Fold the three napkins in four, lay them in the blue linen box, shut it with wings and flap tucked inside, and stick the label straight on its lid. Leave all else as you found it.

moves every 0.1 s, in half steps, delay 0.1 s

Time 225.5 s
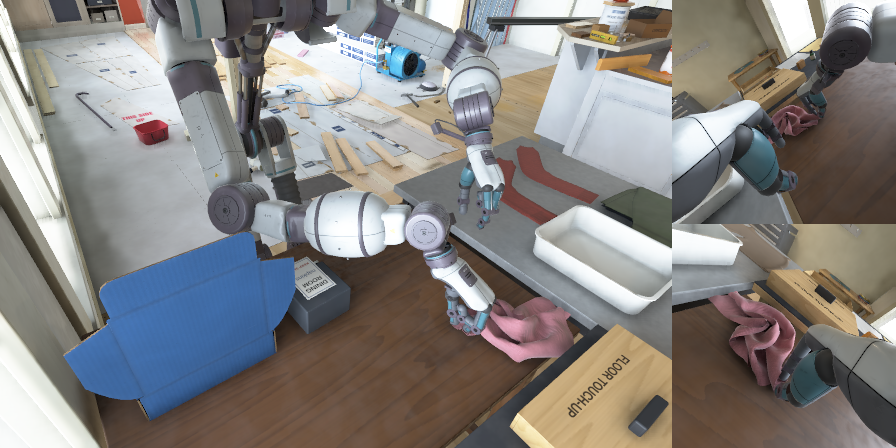C538 R574676390501600500573499431000t522545653i524572656m509555593e446641445 L587645448494599488466509593030t521477653i522407655m509446593e606588592

Rt500505500i501492499
Rt500505500i501492498
Rt500505500
Rt500507500
Rt500505498i501494498m500500499
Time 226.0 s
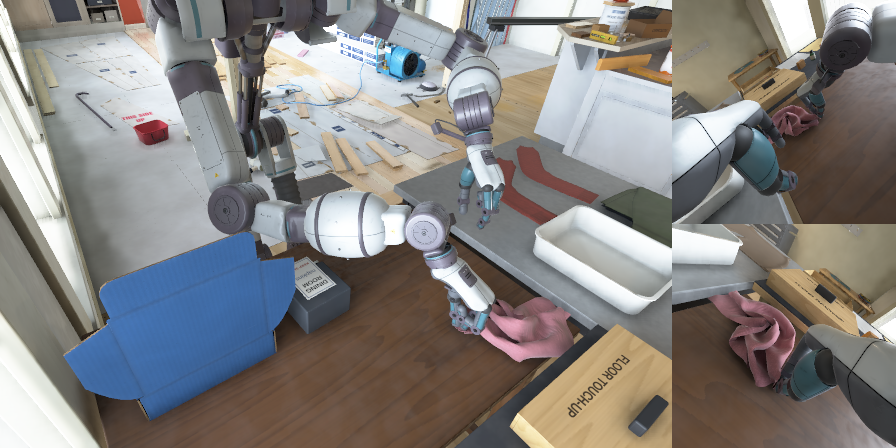C538 R574676390501600500573499431000t522550654i525565655m509555593e446641445 L587645448494599488466509593030t521477653i522407655m509446593e606588592

Rt501509497i502490497m500499496
R500508500t501511495i502486495
Rm500500496
Ri502488496m500500496
Rm500500496
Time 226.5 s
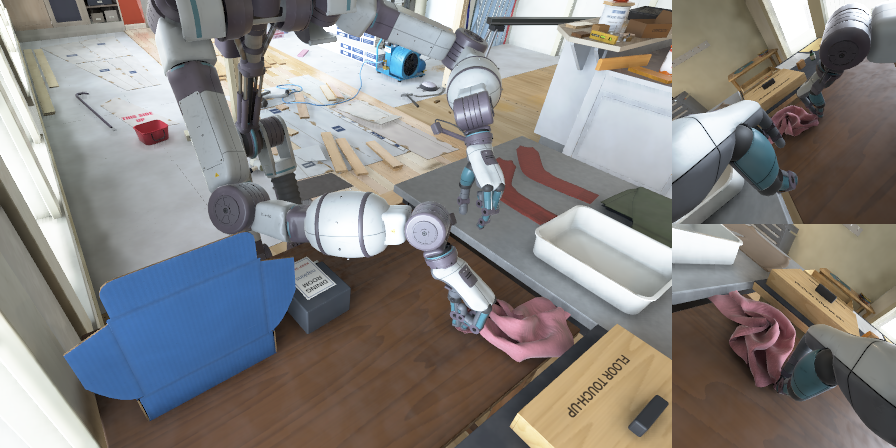C538 R574677390501600500573500431000t521550654i525564655m509554589e446641445 L587645448494599488466509593030t521477653i522407655m509446593e606588592

Rm500500496
Rt502512497m500500496
R500508502m500500496
Rm500500496
Rm500500497
